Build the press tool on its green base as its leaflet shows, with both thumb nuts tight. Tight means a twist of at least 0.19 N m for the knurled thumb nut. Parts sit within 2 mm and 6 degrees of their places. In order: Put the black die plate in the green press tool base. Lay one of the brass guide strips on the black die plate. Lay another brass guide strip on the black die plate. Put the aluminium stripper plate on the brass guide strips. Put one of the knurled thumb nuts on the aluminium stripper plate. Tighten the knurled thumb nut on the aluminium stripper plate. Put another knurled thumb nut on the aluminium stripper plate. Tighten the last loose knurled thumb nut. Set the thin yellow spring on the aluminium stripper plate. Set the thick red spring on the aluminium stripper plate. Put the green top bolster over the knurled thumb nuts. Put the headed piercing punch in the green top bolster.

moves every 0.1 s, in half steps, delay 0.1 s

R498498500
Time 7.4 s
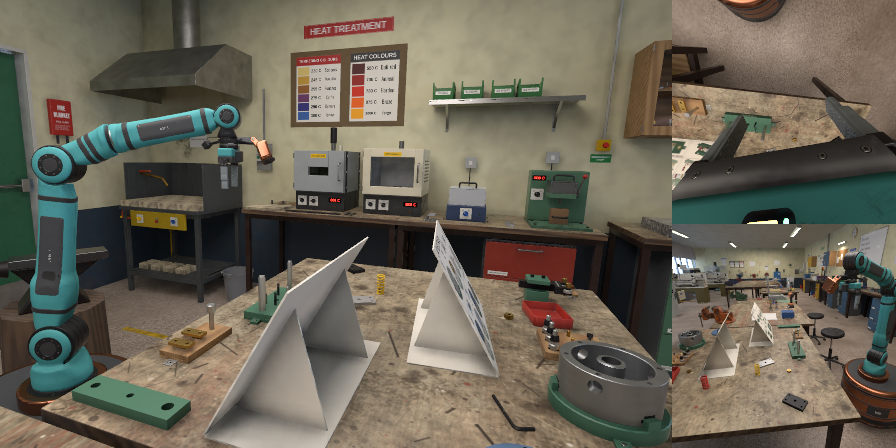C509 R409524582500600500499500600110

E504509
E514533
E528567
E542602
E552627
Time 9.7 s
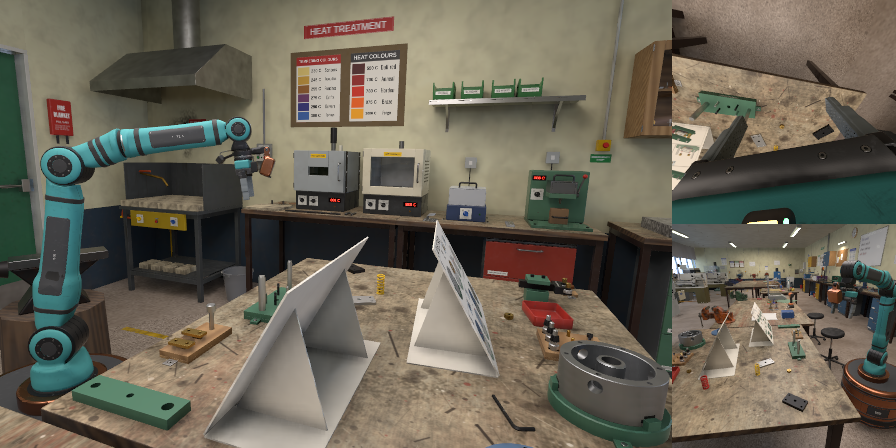C509 R429537590517599502489500599110

R611564544506482469500
R611566544507482469500
R612564545506482469500
R609564545507484467500
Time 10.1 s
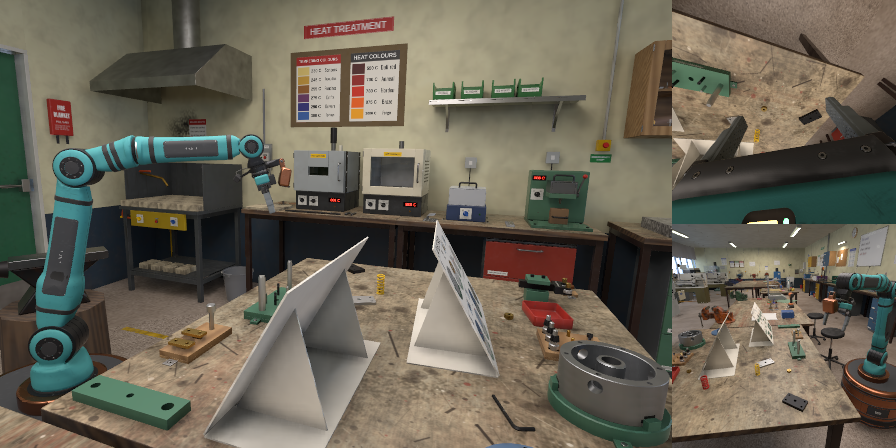C509 R446547596531595507480500598110

R610564547509484469500
R610564547510482470500
R610564546511482470500
R609564547512482470500
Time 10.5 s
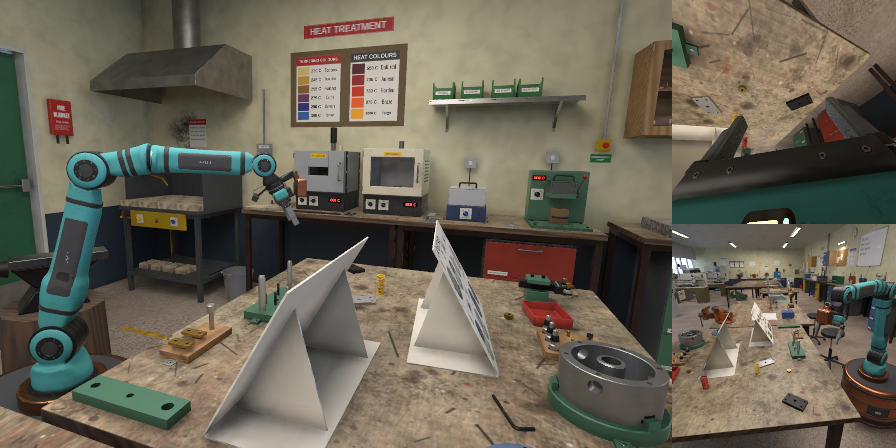C509 R467560605547587516468500595110

R607562546513482469500
R608562547513482471500
R609562546512482470500
R608562547513484471500
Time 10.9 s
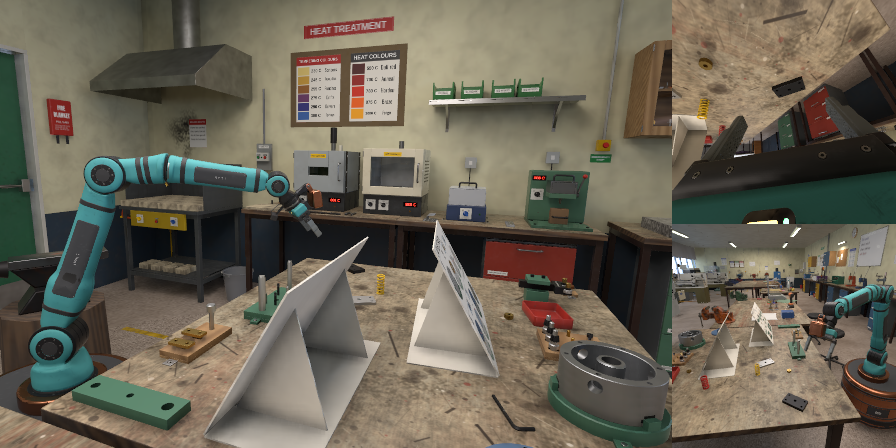C509 R485571613559577527459500591110

R604566547514484471500
R602568547515484474500
R596574544514486478500
R589580541513488482500
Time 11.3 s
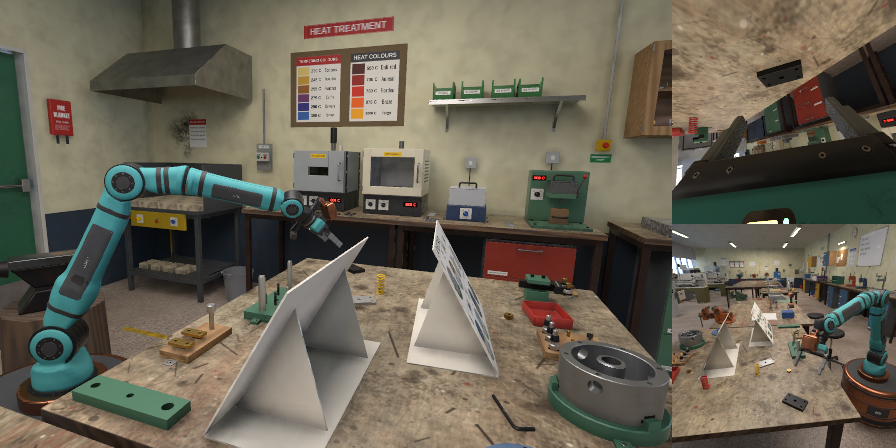C509 R503582622566565538450500587110

R570576534508492486500
R550566526
R528542515503498495500
R513520506
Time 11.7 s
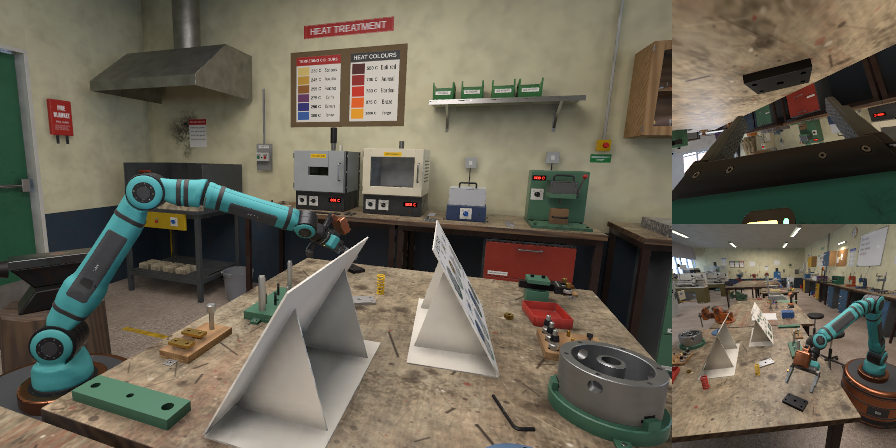C509 R515594627568559543446500584110

hold
hold
R498498499
hold
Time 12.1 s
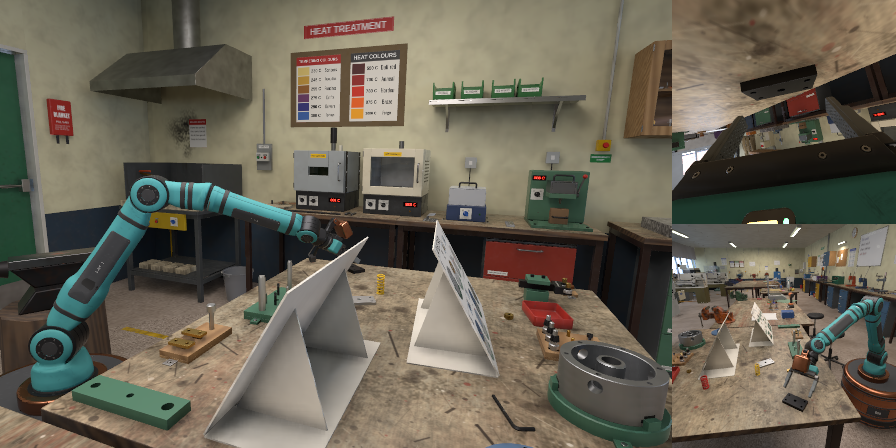C509 R516597628569558544446500584110

hold
hold
hold
R497494498
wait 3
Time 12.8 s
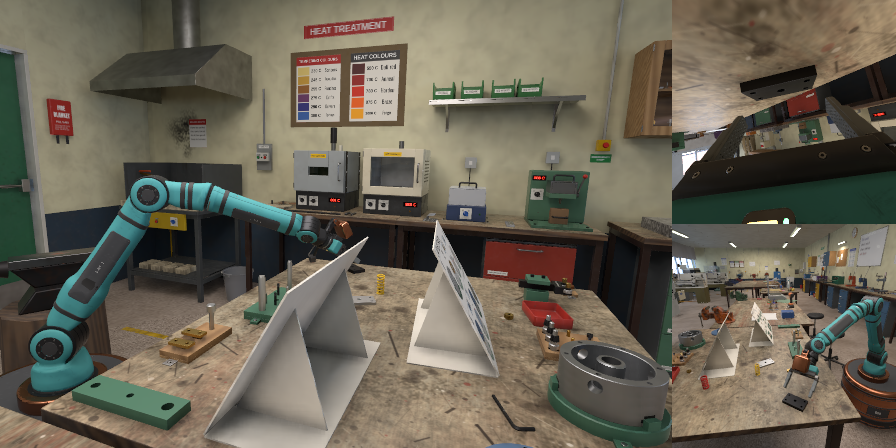C509 R516597628569558544446500584110

hold
R502506501
R508516505
R515534510
R520544513
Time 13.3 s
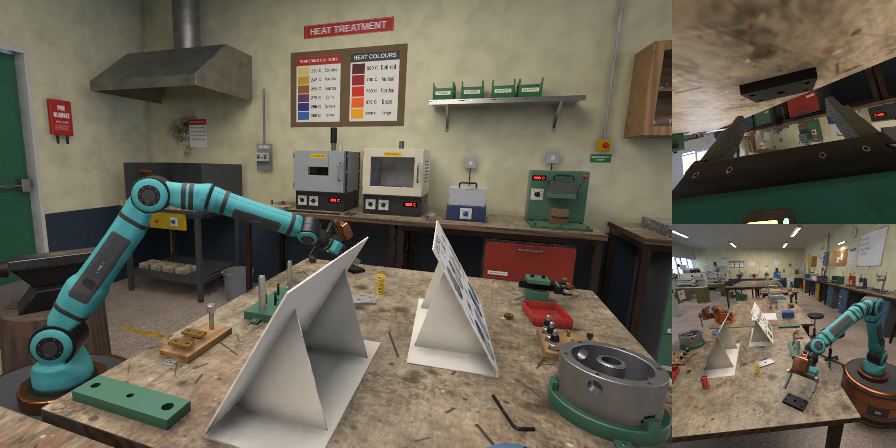C509 R518600629569558544446500584110

R519542512
R513532509
R507518504
R502506501
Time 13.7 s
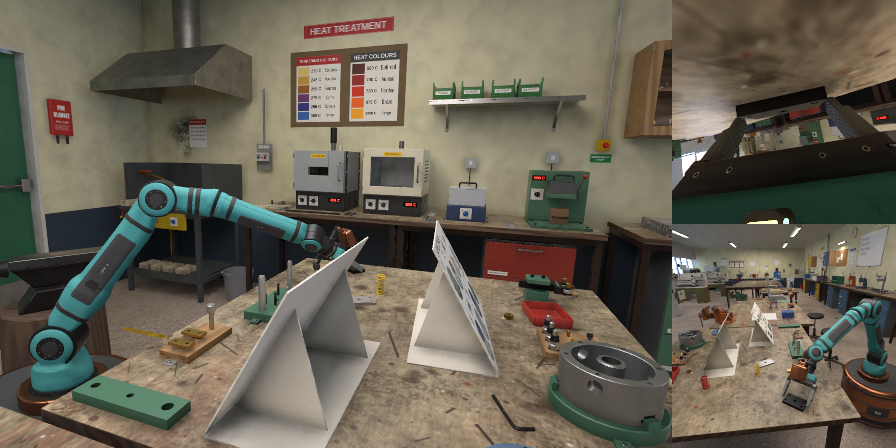C509 R520607631569558544446500584110

R500500500
hold
hold
hold
R498496499500500500460
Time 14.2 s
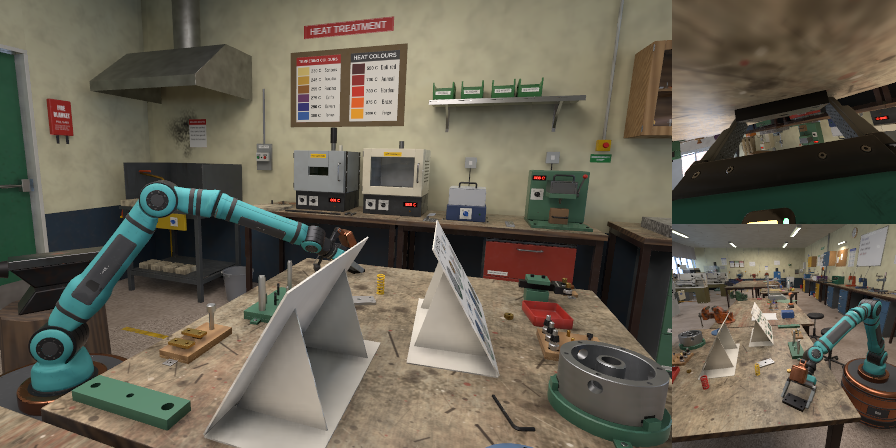C509 R521607631569558544446500584110

R498496499500500500460
R498496499500500500460
R498496499500500500490
R498496499500500500490
R498496499500500500490
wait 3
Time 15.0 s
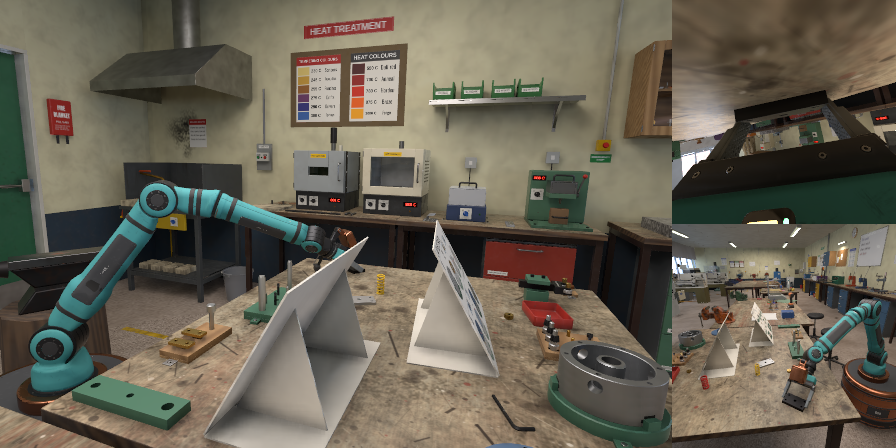C509 R521607631569558544446500584100

hold
R497480498
R495462492
R483436470500506500500
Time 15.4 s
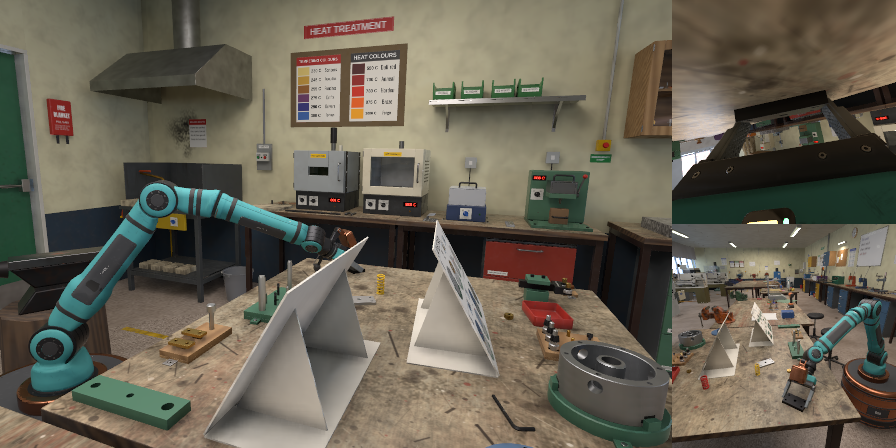C509 R521607631569558544446500584100

R466420442501514498500
R449416413501522498500
R439426396501526498500
R436438384498528499500
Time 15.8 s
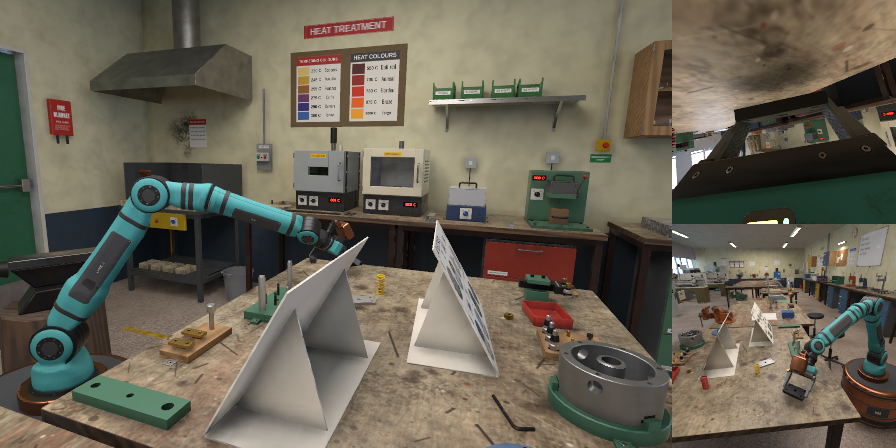C509 R515595622572558538453500588100

R433446381498528499500
R431448381500530500500
R431448379500530500500
R432448377500530500500
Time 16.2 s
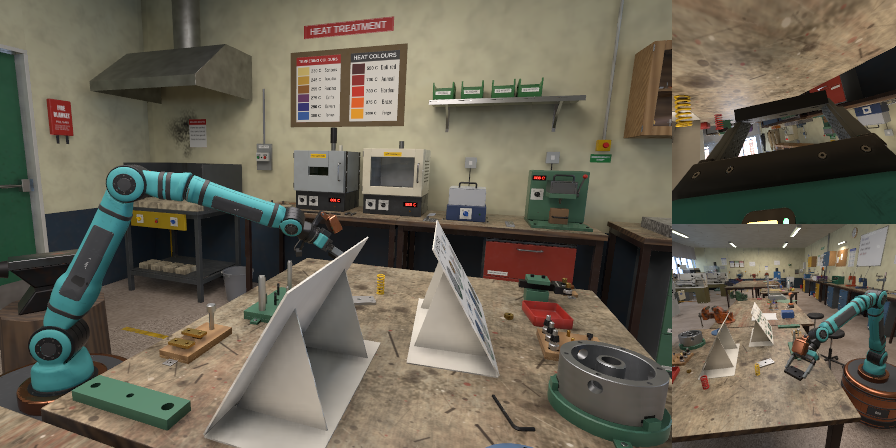C509 R504586602577558526468500595100

R431448378498530499500
R431448378501530498500
R430448380500530498500
R430448378500530500500
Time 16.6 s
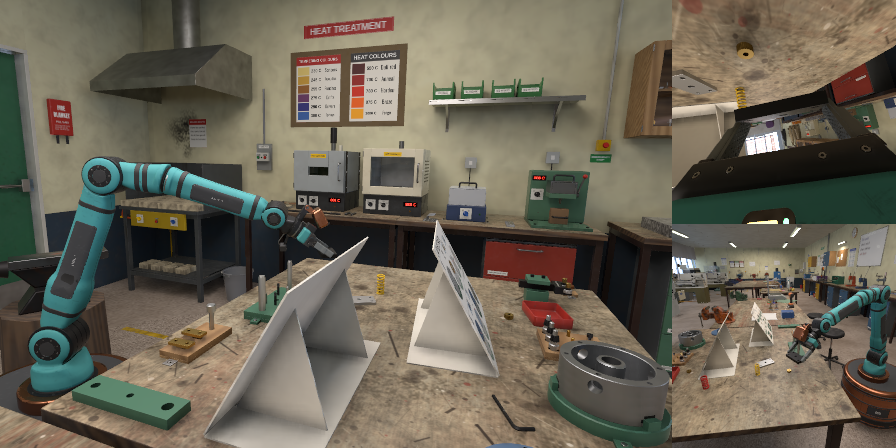C509 R493579582581557512485500599100

R431448380500530500500
R430450379498530500500
R429448381498530500500
R428448378498530500500
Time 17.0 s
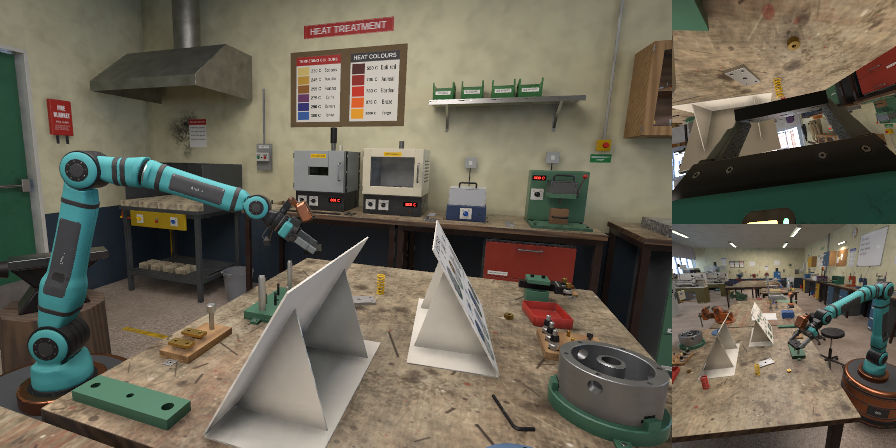C509 R482571562582558498502500600100

R429450379500530500500
R428458378500532498500
R428474380500532498500
R435510392500528498500
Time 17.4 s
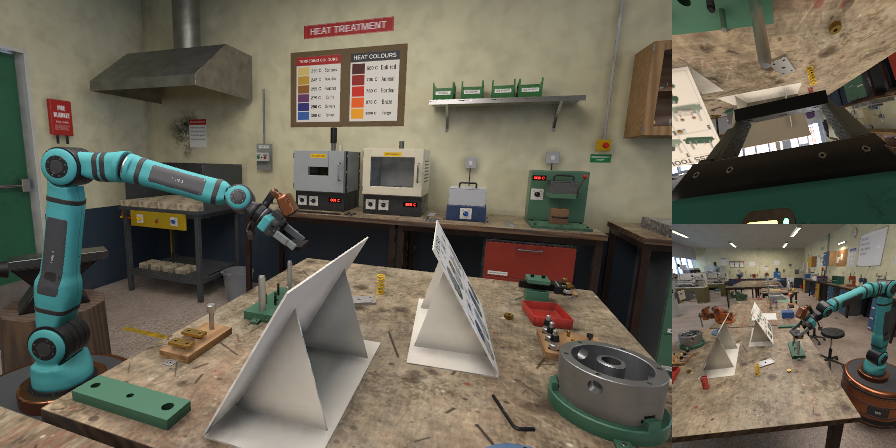C509 R470564542580558484519500598100

R445554408498524500500
R460596434498516501500
R473616458498510501500
R484610478500506500500
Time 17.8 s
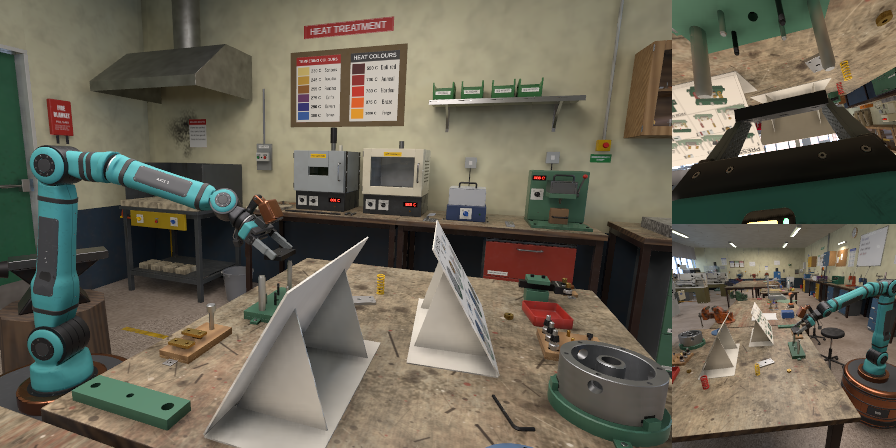C509 R461573527578557474532500595100

R490590491
R495554498
R496526499
hold
